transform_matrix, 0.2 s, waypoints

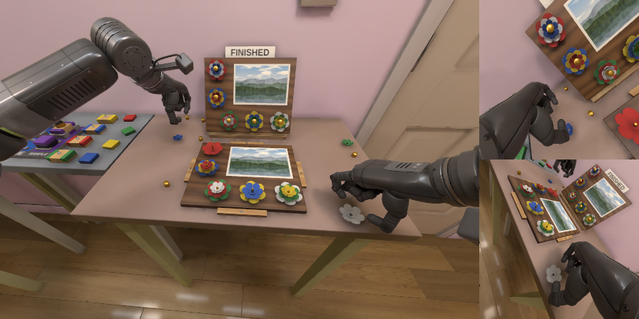R 423 -201 871, 0 0 -100, 83 56 0, 27, tips 16 18 107, 16 76 108, 6 43 75, -10 40 66, -22 39 59. L 681 196 912, 0 0 -100, -99 13 0, 20, tips 16 -22 107, 17 -71 108, 6 -44 74, -10 -41 66, -21 -39 60. Base. Head 3 26. Camera 240 4 1168, 73 5 -69, 5 -100 -2
right matrix: -0.560 0.829 -0.001 0.423 0.829 0.560 0.000 -0.201 0.001 -0.001 -1.000 0.871; gripper: 0.027; thumb: 0.016 0.018 0.107; index: 0.016 0.076 0.108; middle: 0.006 0.043 0.075; ring: -0.010 0.040 0.066; little: -0.022 0.039 0.059
left matrix: -0.128 -0.992 -0.003 0.681 -0.992 0.128 -0.005 0.196 0.005 0.002 -1.000 0.912; gripper: 0.020; thumb: 0.016 -0.022 0.107; index: 0.017 -0.071 0.108; middle: 0.006 -0.044 0.074; ring: -0.010 -0.041 0.066; little: -0.021 -0.039 0.060
base: 0.000 0.000 0.000
head: 0.051 0.449

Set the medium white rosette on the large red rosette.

right matrix: -0.560 0.829 -0.001 0.422 0.829 0.560 0.000 -0.201 0.001 0.000 -1.000 0.865; index: 0.016 0.077 0.108; little: -0.022 0.039 0.060
left matrix: -0.127 -0.992 -0.003 0.681 -0.992 0.127 -0.005 0.196 0.005 0.002 -1.000 0.912; ring: -0.010 -0.041 0.065
head: 0.053 0.449
